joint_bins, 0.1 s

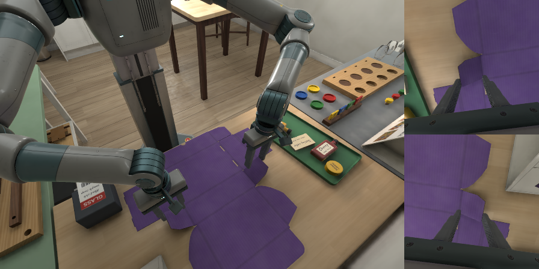R joints 69 34 -91 92 -107 75 -120, 613 -172 57, 0 5 -100, 0 -100 -5, 57. L joints 68 33 -89 92 -108 77 -121, 614 165 58, 0 -5 -100, 0 -100 5, 57. Torso joints 816. Base. Camera 877 -192 674, -58 32 -75, 53 85 -5

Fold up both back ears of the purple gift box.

128 129 128 128 128 127 127 109 128 129 128 128 128 127 127 111 128 128 128 128
